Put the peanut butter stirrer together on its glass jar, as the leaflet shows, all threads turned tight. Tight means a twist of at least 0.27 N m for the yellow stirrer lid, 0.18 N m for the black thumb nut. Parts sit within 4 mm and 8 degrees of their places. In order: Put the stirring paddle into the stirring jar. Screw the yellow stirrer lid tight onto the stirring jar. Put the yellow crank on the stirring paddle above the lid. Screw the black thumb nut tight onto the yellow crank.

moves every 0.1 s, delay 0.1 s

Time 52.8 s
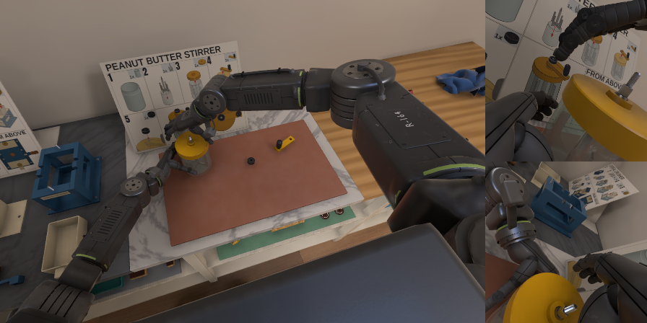C558 R459631353500600501401500514081t512476595i517602596m503603597r489603594l476600576e548565324 L456652352588534534536500407081t512526594i518396594m503395596r489395593l476399575e417615245 E483557

R500482499 L470487486
R500493499 L469487486
L471487487
L479491490
L489494494500500500500
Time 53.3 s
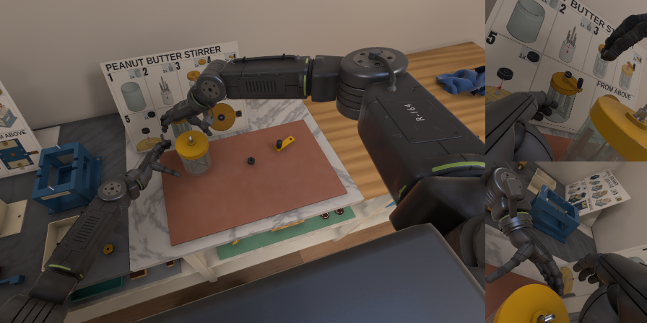C558 R459624353500600501401500514081t512476595i517602596m503603597r489603594l476600576e550561325 L444648347587534535537500407081t512526594i518396594m503395596r489395593l476399575e408613239 E483557

hold
hold
hold
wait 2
R500499499 L502499499
R499499499
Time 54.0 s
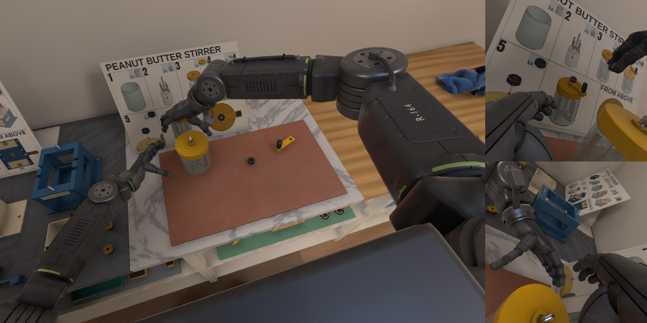C558 R459624353500600501401500514081t512476595i517602596m503603597r489603594l476600576e549561325 L441646346587534535537500407081t512526594i518396594m503395596r489395593l476399575e406612238 E483557

hold
hold
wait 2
Rt500502502i501498503m500499501r500498501
Rt502505504i501494505m501496503r500481505l500491507
Rt502509506i502489507m501491506r501444493l503463513
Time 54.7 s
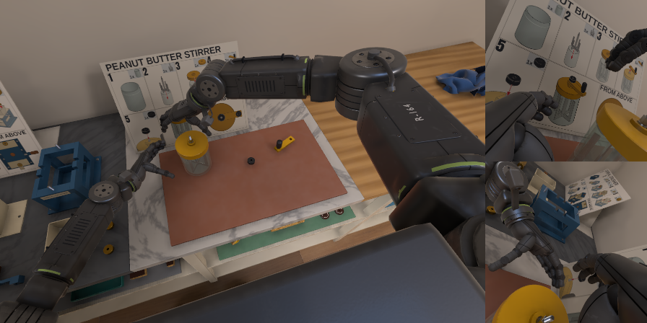C558 R458624353500600501401500514081t512476596i518602596m503603597r489603594l476600576e549561325 L442646346587534535537500407081t512526594i518396594m503395596r489395593l476399575e406612238 E483557

Rt500511506i502489506m502489507r502437470l506440496
Rt500508504m501491505r502459460l506446469
Rt499505502r501486470l500472465
Rl502494478
Rr500499495l502500494
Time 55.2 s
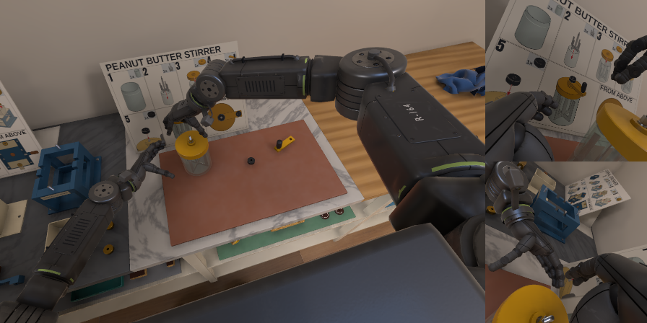C558 R458624353500600501401500514081t513488603i520590604m505590605r491535561l481532559e549561325 L442646346587534535537500407081t512526594i518396594m503395596r489395593l476399575e406612238 E483557

Rl501500497
Rl500501498 Lt500498502i500503503m500501501r500502501
Rl500501498 Lt502494505i501507506m501505503r500518505l500507506
Lt500489507i502512508m502510506r501557495l503537514
Lt500488506i502512507m502513507r502565472l506562497
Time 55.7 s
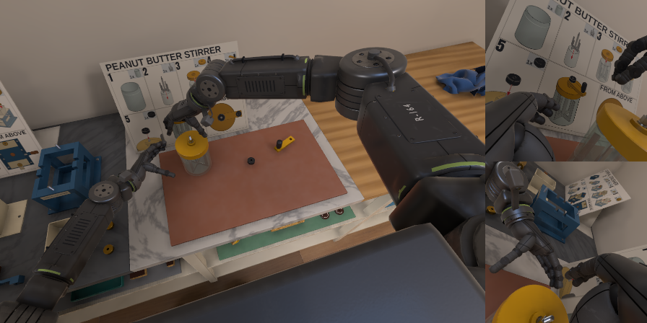C558 R458624353500600501401500514081t513489603i520589604m505590605r491534556l482533551e549561325 L442646346587534535537500407081t513522597i518400598m504398598r489408597l476404579e406612238 E483557

Lt501491505m501510506r502545458l506555472
Li500504502r501515472l501528465
Ll502507480
Lt499500500r500500498l501501494
R504500499500501500500t500503501i500497501m500497500 L499496501500501500500t498492501i500504501m500504500r501500496l501500496
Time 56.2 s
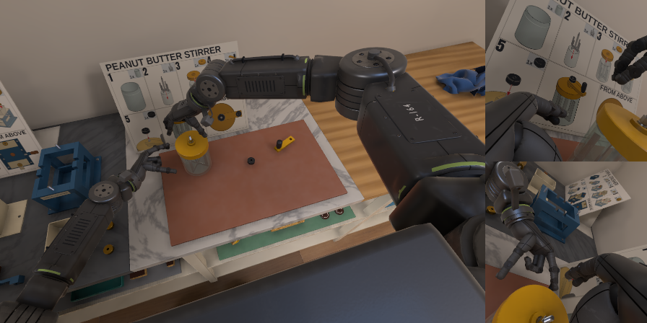C558 R458624353500600501401500514081t513489603i520589604m505590605r491534556l482533550e549561325 L442646346587534535537500407081t514511603i520410604m505410605r491466559l482467554e406612238 E483557

R516502503500504500500t500509501i500491501m500491500e511497500 L494484507500507498500t499487501i500509501m500509500
R532505508500508500500t500512501i500489501m500488500e524496499 L488470514501515497500t499487501i500513501m500512500r500500498
R549509513500512500500t499511500i500488500m500488500e538497496 L483456521501522495500t500488500i500512500m500512500
R560512516500515500500t499511500i500489500m500488500e545500493 L481449524501525495500t500488500i500511500m500512500
R566514518499517500500t500512500i500489500m500488500e549501489 L482450523501524495500t500494500i500511500m500512500
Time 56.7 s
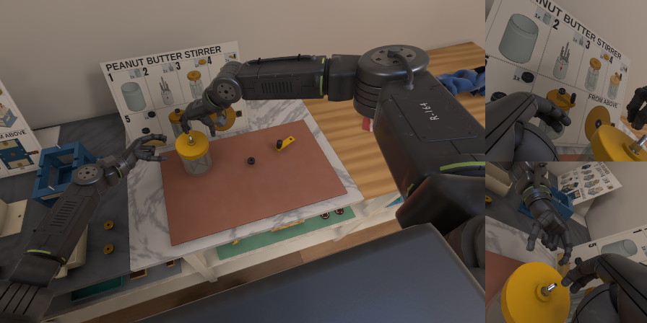C558 R470626356500600501403500524060t513503604i520575606m505576605r491534556l482533550e557560324 L438636351594530518520500402056t512494605i520426605m505425605r492466556l482467550e405608246 E483557

R569513519499518500500t500507500i500490500m500489500e547502487 L485458518501519496500t500494500i500505500m500505500
R569513519500518500500t500505500i500496500m500495500e546501484 L491473509500512498500i500504500m500505500
R569513518500517500500t500504500i500497500m500497500e542500483 L496486503500506499500t500496500i500501500m500502500l500500499
R569513517500517500500 L499495499t501488498i500506499m500506499r500500498l500500498
R568515518500518500500t500501500i500497500m500498500 Lt500498500i500502500m500502500r500500499l500500499
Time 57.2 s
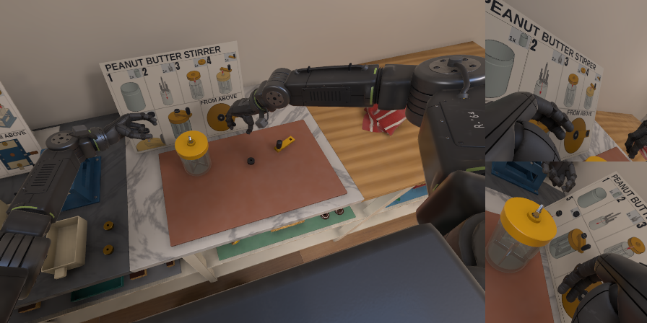C558 R499632364500600500413499548038t513513605i520564606m505564605r491534556l482533550e577560318 L432623356597526498498500400038t513485605i520434605m505435605r491466555l482467550e404597262 E483557

R567518518500518500500t501508499i499495499m500495499r500500498l500500499 Lt500503500m501500500r500500501l500500501
R566522518500518499500t500501500i500500499m500500499r501500500l501500500 Li500498500m500498500r500500501
R563528517500518499500i500502500m500502500 Lm500499500
R558531515500517499500r500500501e511507491
R548530512500514500500t500499500e505507495
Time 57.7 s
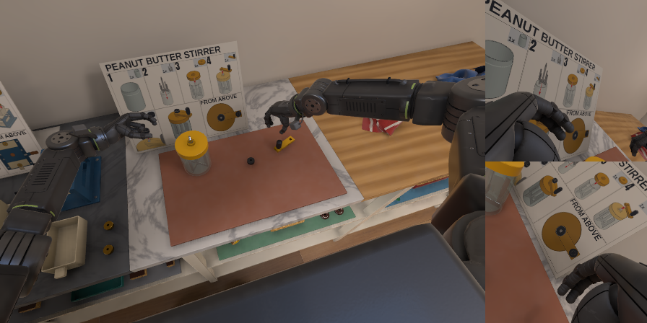C558 R527641372500600500429500570035t513516605i520563605m505563605r492534555l483533550e590562310 L432623357597526498498500400038t513486604i520436605m505435605r492466555l482467550e404596263 E483557

R536524509500511500500e502509496
R521515505e499507499
R510507501
hold
hold
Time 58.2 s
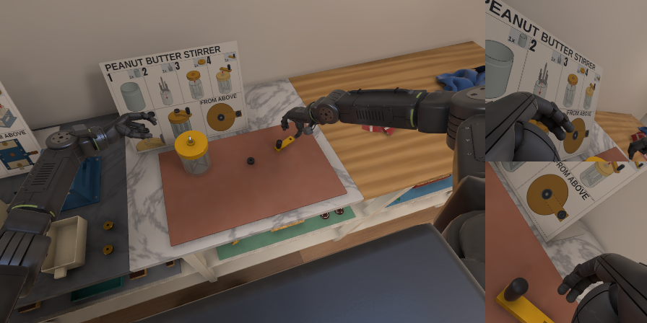C558 R539650375499600500437500578036t513515604i520564605m505563605r492534556l483533550e592565308 L432623357597526498498500400038t513486604i520435605m505435605r492466555l482467550e404596263 E483557

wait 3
R498499499 L500499498
hold
L499499497
R499499498
hold
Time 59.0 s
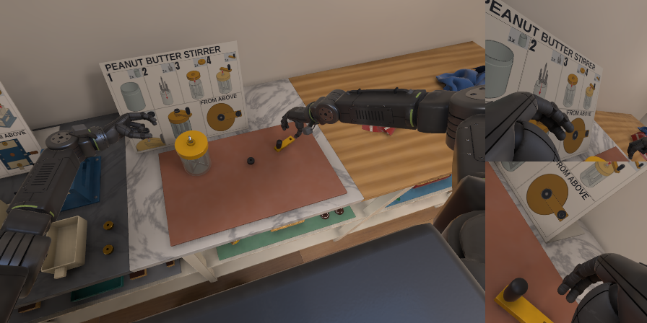C558 R539650375500600500437500578036t513515604i520564605m505563605r492534556l483533550e592565308 L432623356597526498498500400038t513486604i520435605m505435605r492466555l482467550e404596263 E483557

hold
R499500498
R499508499500501500500
R499517499501501499500
R499523499
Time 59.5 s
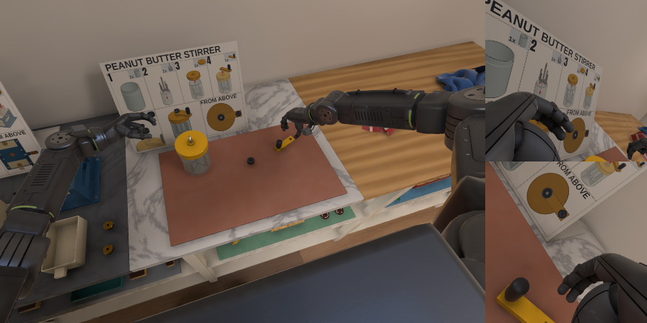C558 R539651375500600500438500578036t513515604i520564605m505563605r492534556l483533550e592565308 L432623356597526498498500400038t513486604i520435605m505435605r492466555l482467550e404596263 E483557

R499524499 L500499499
R499524499500500500500
R500522499
R500515498
hold
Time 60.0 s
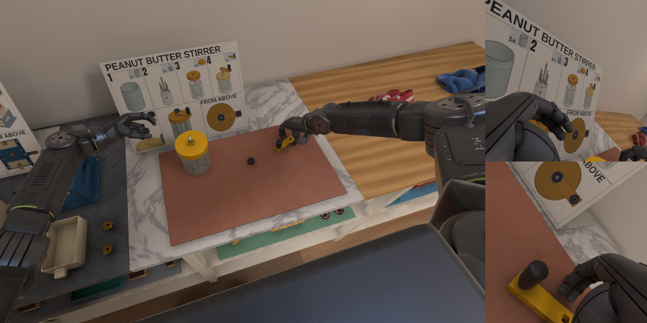C558 R539662375500600500438500579036t513515604i520564605m505563605r492534556l483533550e587571309 L432623356597526498498500400038t513486604i520435605m505435605r492466555l482467550e404596263 E483557

hold
Rt500503500i500497500m500497500
Rt500505500i500495500m500495500
Rt500505500i500495500m500495500
Rt500505500i500495500m500495500
Rt500504500i500494500m500495500
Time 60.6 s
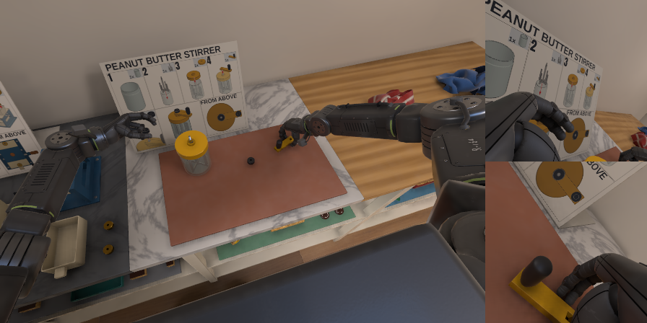C558 R539663376500600500438500579028t513519605i520560605m505559605r492534556l483533550e586572310 L432623356597526498498500400038t513486604i520435605m505435605r492466555l482467550e404596263 E483557

Rt500505500i500494500m500495500
R500500498t500505500i500494500m500495500
Rt500499500i500493500m500500499
Ri500492499m500500499
Rt500504499i499496499m500498499
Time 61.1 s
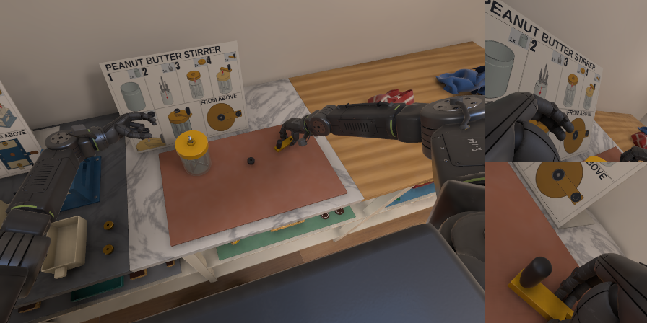C558 R539662376500600500438500579020t513522605i520555606m505555606r492534556l483533550e586572309 L432623356597526498498500400038t513486604i520435605m505435605r492466555l482467550e404596263 E483557

Rt500511498i499496498m500495499r500500499l500500499
Rt501515496i499494497m500494498r500500497l500500498
Rt502515496i499493498m500493498
Rr500500497l500500498
Rl501500498
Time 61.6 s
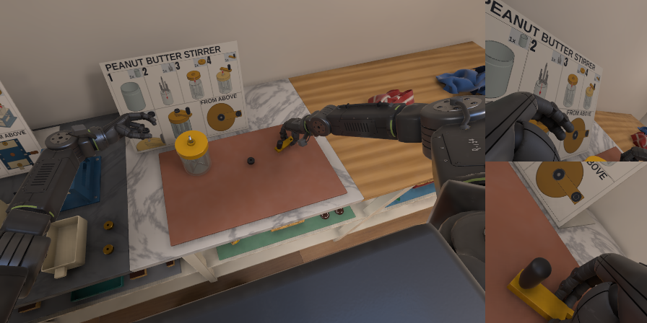C558 R539662376500600500438500579018t513524605i521553606m505554605r492534553l482533549e586572310 L432623356597526498498500400038t513486604i520435605m505435605r492466555l482467550e404596263 E483557

Ri498493498r500500498
Rr500500498l500500498
hold
Ri499493498r500500498l500500498
R498491498500501500500
R495476497500502500500
R488459495500506500500r500501499l500501499
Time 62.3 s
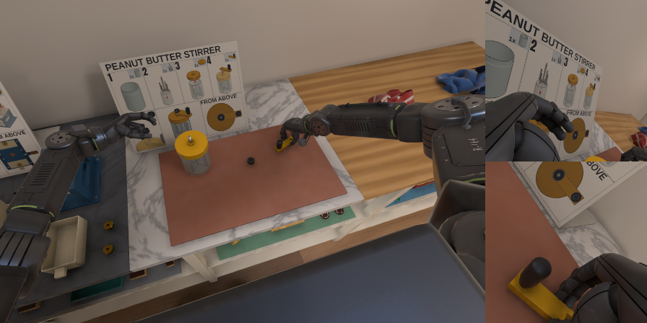C558 R538661375500600500438500579018t513523605i520553606m506553605r492533549l482533545e587572309 L432623356597526498498500400038t513486604i520435605m505435605r492466555l482467550e404596263 E483557

R479448492500511500500
R471443490500515500500
R467441490501518500500
R464443490501519500500m499493497r500501499l500501499e496489506
R461446489500519500500e488489512
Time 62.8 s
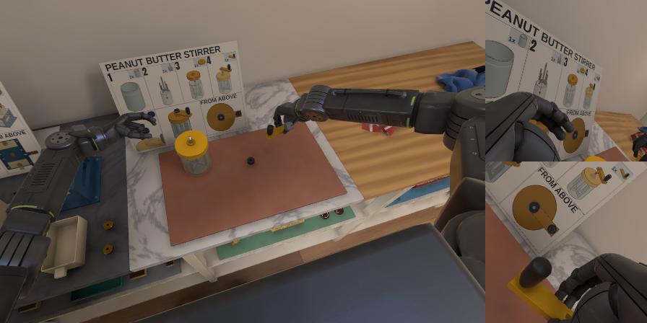C558 R528639372500600500454500589018t513523605i520553606m506553605r492534548l482534544e592565308 L432623356597526498498500400038t513486604i520435605m505435605r492466555l482467550e404596263 E483557

R455453487500520500500e479492517
R448463484500520500500e467498522
R442475482500520500500r499501499e454503526
R437486481499519500500e445505527
R435494480499519500500e436501527
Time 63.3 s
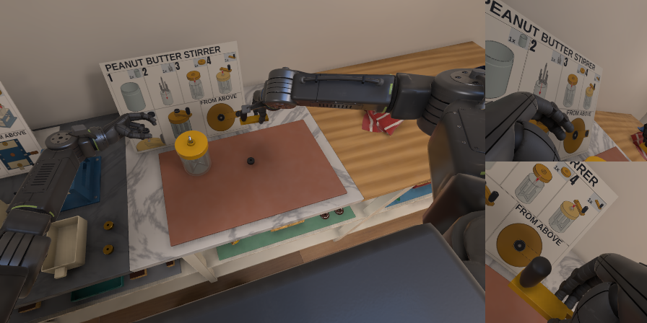C558 R508623367500600500482500598017t513523605i520553606m505553605r491536547l482535543e583563314 L432623356597526498498500400038t513486604i520435605m505435605r492466555l482467550e404596263 E483557

R434497480500518500500e428490526
R435498480500518500500e423482522
R436498481500518500500e418476516
R436499480500518500500e414471508
R437498481501518500500t500514496e411470499
